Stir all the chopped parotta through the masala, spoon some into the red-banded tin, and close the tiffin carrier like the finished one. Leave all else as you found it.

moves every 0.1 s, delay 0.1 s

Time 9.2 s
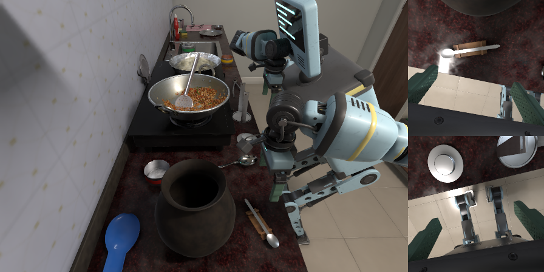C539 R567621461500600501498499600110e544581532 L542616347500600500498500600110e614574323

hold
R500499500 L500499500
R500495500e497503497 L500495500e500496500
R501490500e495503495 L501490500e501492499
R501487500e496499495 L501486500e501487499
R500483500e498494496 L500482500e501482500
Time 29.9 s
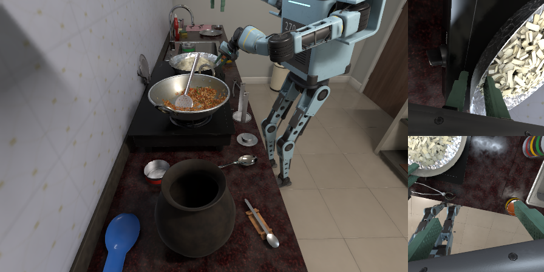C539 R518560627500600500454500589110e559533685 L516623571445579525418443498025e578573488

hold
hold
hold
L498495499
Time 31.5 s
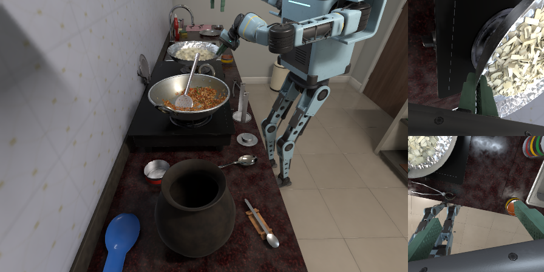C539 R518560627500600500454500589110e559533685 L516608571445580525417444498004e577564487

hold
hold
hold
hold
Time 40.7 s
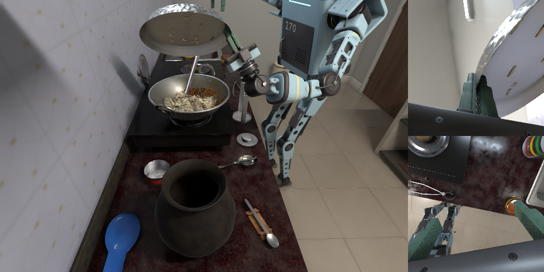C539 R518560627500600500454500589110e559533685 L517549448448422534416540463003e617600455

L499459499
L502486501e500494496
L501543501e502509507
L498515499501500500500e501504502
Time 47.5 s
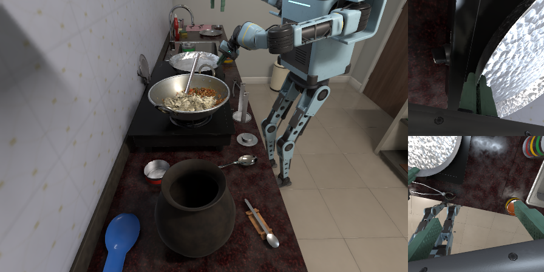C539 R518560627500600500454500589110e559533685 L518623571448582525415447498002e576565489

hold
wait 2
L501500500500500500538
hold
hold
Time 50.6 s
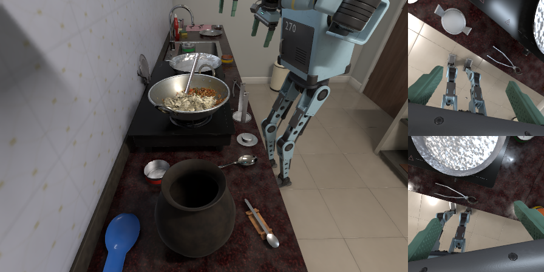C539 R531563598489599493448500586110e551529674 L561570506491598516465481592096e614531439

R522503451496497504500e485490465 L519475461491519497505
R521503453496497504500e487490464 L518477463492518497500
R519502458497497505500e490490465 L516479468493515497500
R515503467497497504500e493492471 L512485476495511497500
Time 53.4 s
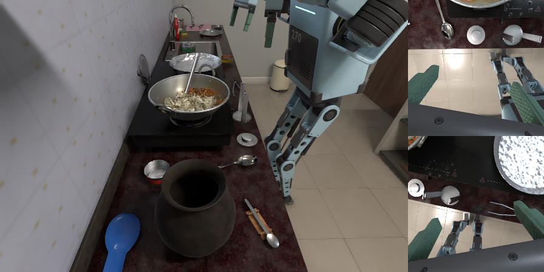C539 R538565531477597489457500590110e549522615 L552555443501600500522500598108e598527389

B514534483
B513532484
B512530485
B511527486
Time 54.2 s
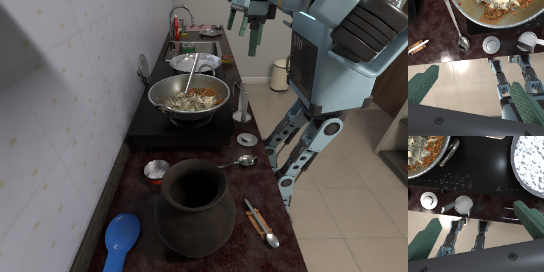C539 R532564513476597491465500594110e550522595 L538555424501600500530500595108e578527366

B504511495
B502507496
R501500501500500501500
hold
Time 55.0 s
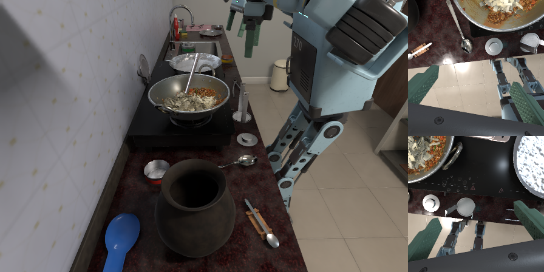C539 R531565511475597491467500594110e550522591 L535555421500600500532500595108e574527361

R496503502494503501493
R493506504491505502500
R491507504487506502487
R489508505484507502500
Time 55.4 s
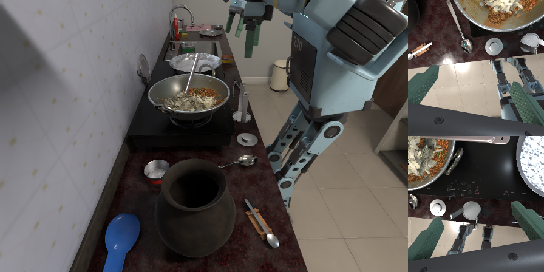C539 R529566511473595482472510595097e552525595 L535555421500600500532500595108e574527361

R487509506483508502493
R487509506482509503500
R487508506482509503494
R486508507482509503500
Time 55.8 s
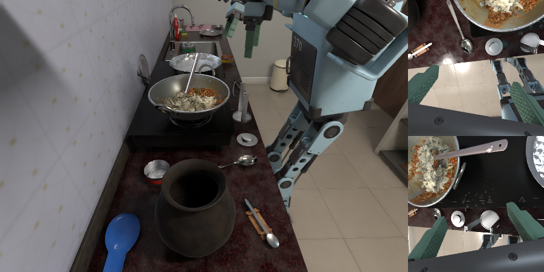C539 R523570514466586462483534593084e558535607 L535555421500600500532500595108e574527361

R486509507482509503494
R487509507482509502500
R487508507482508502493e522516518
R486507507482508503500
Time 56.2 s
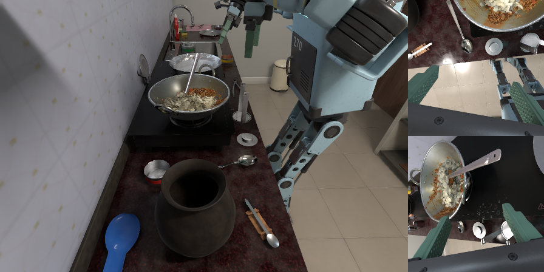C539 R517574517457572446494558581072e567545617 L535555421500600500532500595108e574527361

R487508507482509503494
R487508507483509503500
R487507508483509503494
R487507508482508503500
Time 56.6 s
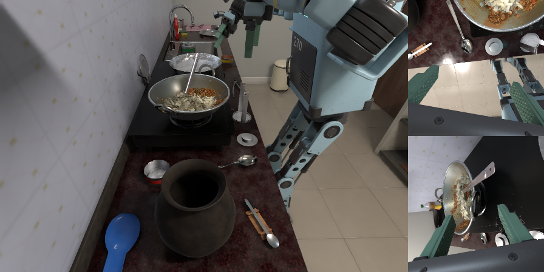C539 R511577520446554435501577563059e575552623 L535555421500600500532500595108e574527361

R487507509482508502494
R486507509482509502500
R486508507483509503497
R484516501487507502500
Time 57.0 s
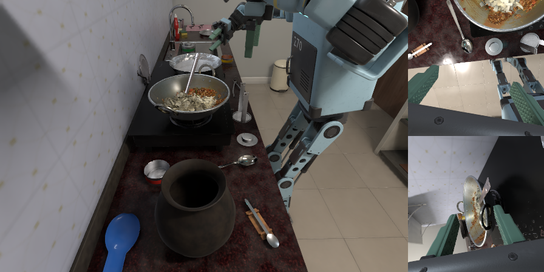C539 R505581523436533431504592540050e582560626 L535555421500600500532500595108e574527361

R481522494490505502500
R484520491e493535487
R489515492e495525489
R495507496e497513493
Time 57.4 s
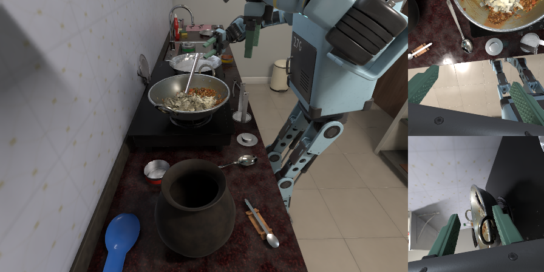C539 R498589521431523431505596528050e581574622 L535555421501600500532500595108e574527361

Re500504498
R500502500
hold
R499500498
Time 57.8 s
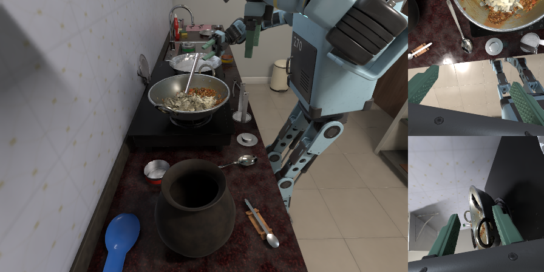C539 R497590520431523432504596528050e580578620 L535555421500600500532500595108e574527361

R498501494499501500500
R495502488499503500493e494520488
R491504485e491525482
R487505484500501500486e489523480
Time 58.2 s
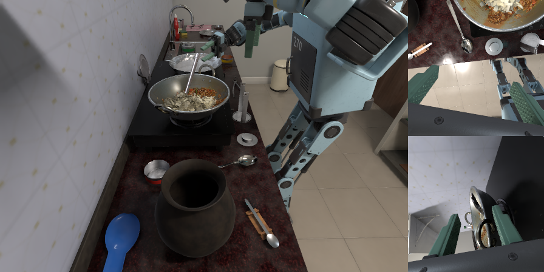C539 R496591516429523433505596527043e579582617 L535555421501600500532500595108e574527361

R484505484e488519480
R485506485500501500495e489517480
R487504488e490512484
R490503491e492506489
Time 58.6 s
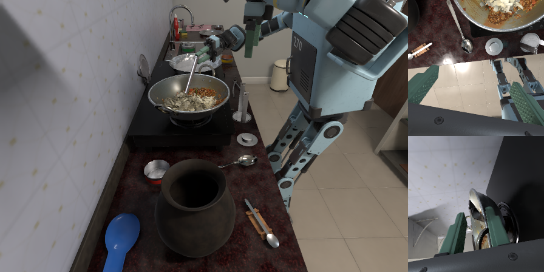C539 R489593510429523434505596527030e574591609 L535555421500600500532500595108e574527361

R494502495e495502494
Re498500498
hold
R500500500500500500470
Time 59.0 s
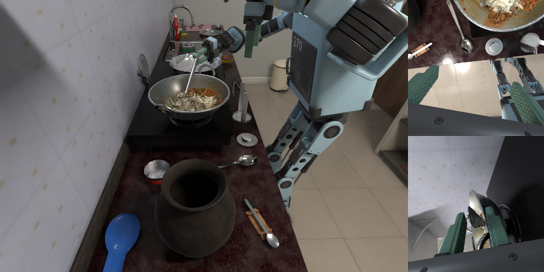C539 R487594508429523434505596527030e571592606 L535555421501600500532500595108e574527361

R500499500
hold
hold
hold
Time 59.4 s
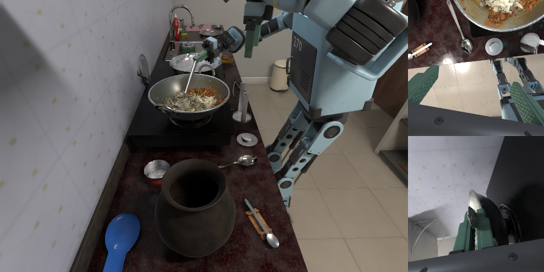C539 R487594508429523434505596528005e571592606 L535555421501600500532500595108e574527361

hold
hold
hold
hold
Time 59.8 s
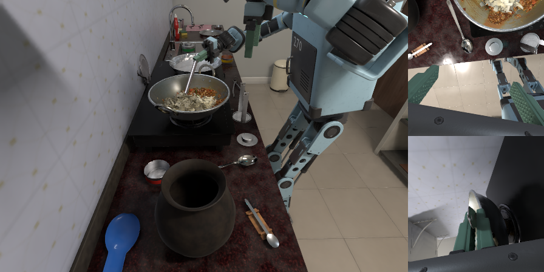C539 R487594508429523434505596528005e571592606 L535555421500600500532500595108e574527361

hold
hold
hold
hold
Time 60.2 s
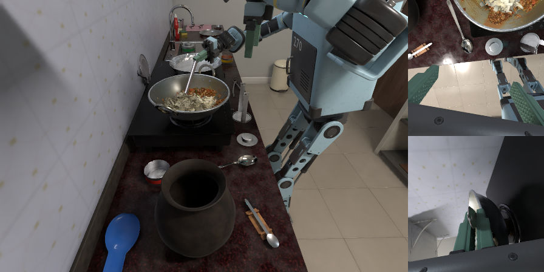C539 R487594508429523434505596528005e571592606 L535555421500600500532500595108e574527361

hold
R503496501500501498500
R507490502500503494500
R511483502499506490500
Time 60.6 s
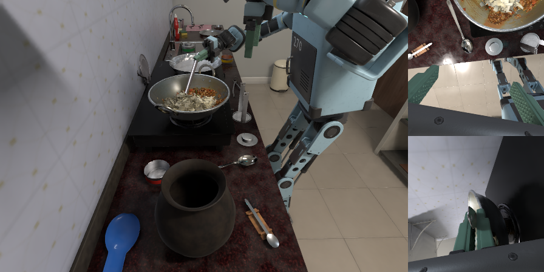C539 R488593508428526435508595529005e571591606 L535555421501600500532500595108e574527361

R515478502498508486500
R514474501498509483500
R509473498499511481500
R494474490499512480500
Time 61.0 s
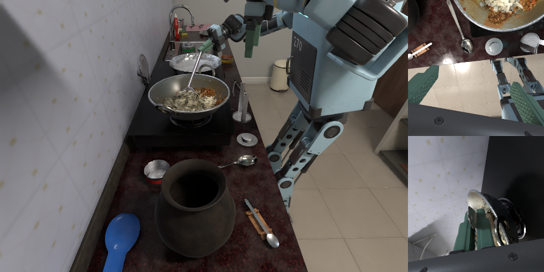C539 R494583509428542445534591525005e567587605 L535555421500600500532500595108e574527361

R479475482499512479500
R470475478499512478500
R468475476500513478500
R469476477500512480500
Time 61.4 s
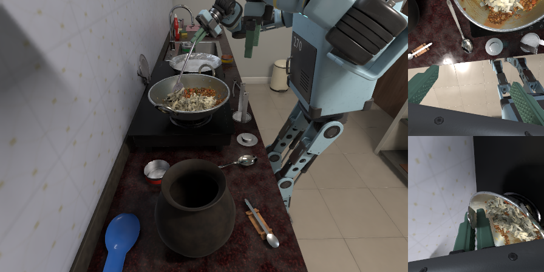C539 R484572501437565458566573516005e549577588 L535555421501600500532500595108e574527361

R472479478500511482500
R479489483499509486500
R485498489499506490500
R495512497500503495500
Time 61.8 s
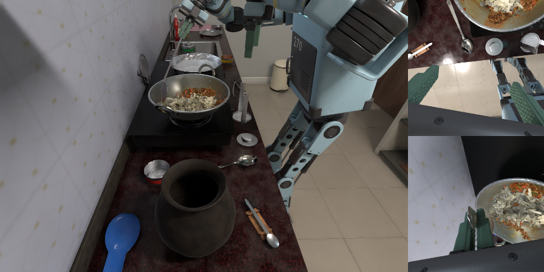C539 R474565492451580467584554505005e537562567 L535555421500600500532500595108e574527361

R506520503
R515523507
R522520509
R529517511
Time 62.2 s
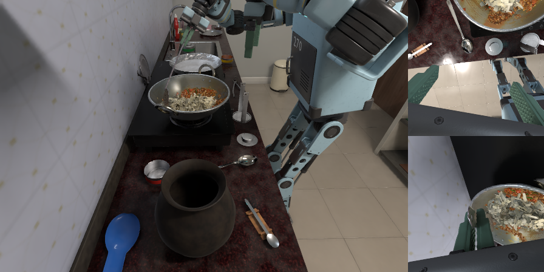C539 R477573494451581467585552503005e538566568 L535555421501600500532500595108e574527361

R535514513
R538510514e511515520
R539506514e510512518
R537503513
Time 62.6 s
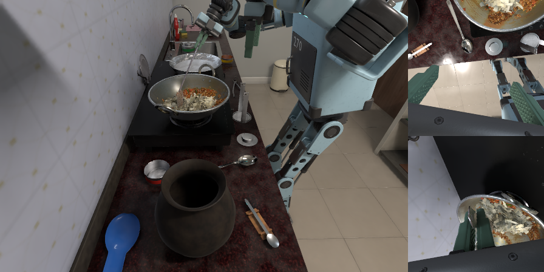C539 R492577500450580467584554501005e543573577 L535555421500600500532500595108e574527361

R535502513
R531497512
R528493510
R522485507e499482510
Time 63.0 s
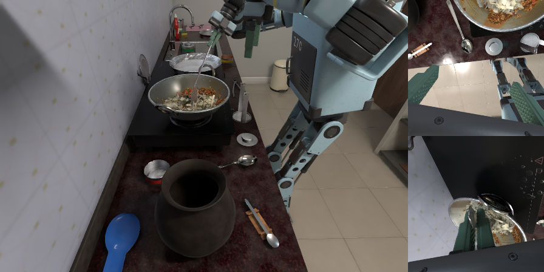C539 R506577505450580467584554501005e547576585 L535555421501600500532500595108e574527361

R516477506e496474509
R513474509501494499500
R511475513500491500500
R510478518499487501500
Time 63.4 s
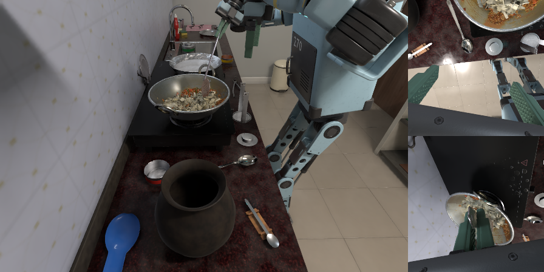C539 R514567509453581466585552508005e547568590 L535555421501600500532500595108e574527361

R509483522498485502500
R506496518498488502500
R503508511499492501500
R497518503500496501500
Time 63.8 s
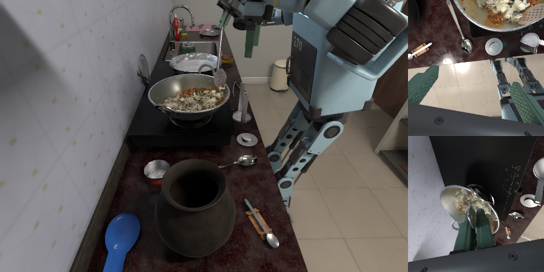C539 R517563517459580456581554522005e552567599 L535555421500600500532500595108e574527361

R491525498
R486526494
R481523493
R475519490
